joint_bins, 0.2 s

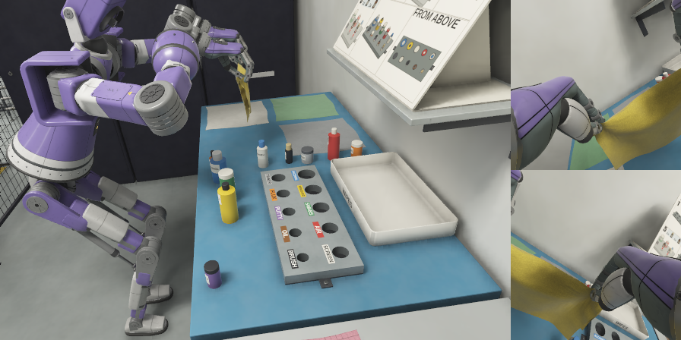R joints 116 41 -62 129 -137 100 -108, 530 -96 272, 35 0 -94, 94 0 35, 0, tips 14 47 121, 17 58 125, 3 54 124, -13 52 121. L joints 109 35 -54 128 38 -106 67, 530 88 272, 35 0 -94, -94 0 -35, 0, tips 13 -42 122, 22 -51 126, 5 -53 124, -12 -47 122. Torso joints 357. Base. Camera 480 -1155 597, 5 85 -52, 99 -10 -8

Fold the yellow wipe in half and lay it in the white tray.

128 127 128 128 128 129 128 0 128 128 128 128 128 128 128 128 128 128 128 128 128 129 128 129 128 128 128 0 128 128 128 128 128 128 128 128 128 128 128 128 128 130 120 128
